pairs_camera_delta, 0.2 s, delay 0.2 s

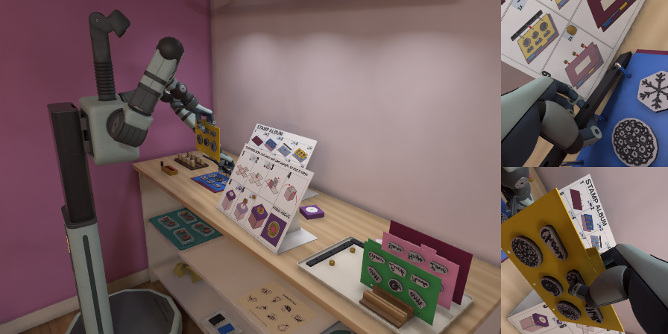R -185 -155 1532, 17 97 15, 80 -23 55, 3, tips 13 29 104, 18 44 106, 2 45 105, -10 45 103. L -119 32 1858, 0 95 32, -94 11 -31, 5, tips 15 -27 90, 16 -50 91, 5 -38 53, -9 -37 48. Base. Camera 690, 0 -94 -34

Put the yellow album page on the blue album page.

R: position x=+0 y=+0 z=+0 grip=-3 thumb thumb_x=+3 thumb_y=+32 thumb_z=-17 index index_x=-2 index_y=-23 index_z=-13 middle middle_x=+1 middle_y=-6 middle_z=-3 ring ring_x=+1 ring_y=-4 ring_z=-1 | L: position x=-3 y=-2 z=+4 grip=-1 thumb thumb_x=+0 thumb_y=-1 thumb_z=+0 index index_x=+0 index_y=+0 index_z=+0 middle middle_x=+0 middle_y=+0 middle_z=+0 ring ring_x=+0 ring_y=+0 ring_z=+0 | base forward=+0 left=+0 turn_left=+0.0
